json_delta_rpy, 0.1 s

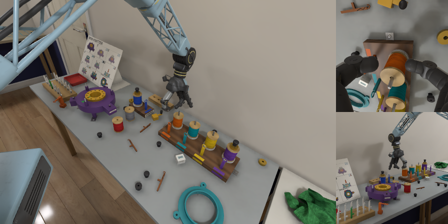R 543 -533 111, -20 16 -97, 48 -84 -24, 43, tips 0 -34 158, 30 123 159, 0 32 160, -30 124 158. Base. Camera -113 -321 645, 75 -22 -63, -22 -97 8

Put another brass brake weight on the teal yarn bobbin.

{"arm": {"position": {"x": -3.0, "y": 2.6, "z": -7.1}, "rotation": {"roll": 1.7, "pitch": 2.7, "yaw": -0.2}}}
